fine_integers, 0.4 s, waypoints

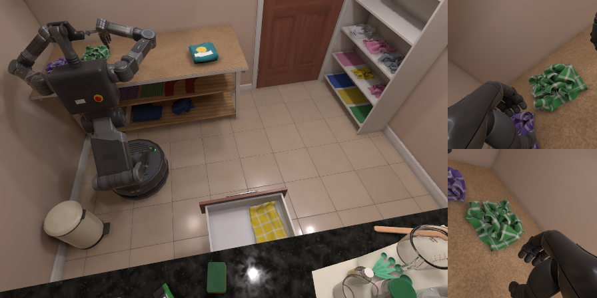R 556 -63 977, 9 4 -99, 93 35 10, 42, tips 15 18 124, 21 75 125, 4 75 125, -13 76 122, -28 78 110. L 506 166 1024, 21 0 -98, -98 0 -21, 42, tips 15 -18 124, 21 -74 125, 4 -75 125, -12 -76 122, -28 -77 109. Base. Camera -1254 -557 1863, 59 -11 -80, -23 -97 -4
55569,-6331,97667,17603,25308,1317,4161,1485,1843,12403,2060,7526,12519,400,7482,12526,-1266,7586,12172,-2779,7792,10961,50645,16564,102398,-21131,21088,-2215,4156,1503,-1834,12389,2123,-7443,12491,351,-7537,12521,-1245,-7578,12184,-2796,-7726,10939,0,0,0

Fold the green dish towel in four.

61252,159,90798,19948,23650,778,3536,1501,2263,12458,2058,7229,12518,400,7260,12525,-1265,7343,12172,-2779,7541,10960,50668,16634,102369,-21134,21091,-2218,4171,1490,-1876,12390,2120,-7448,12488,354,-7496,12517,-1241,-7554,12182,-2796,-7723,10938,5,-4,-1
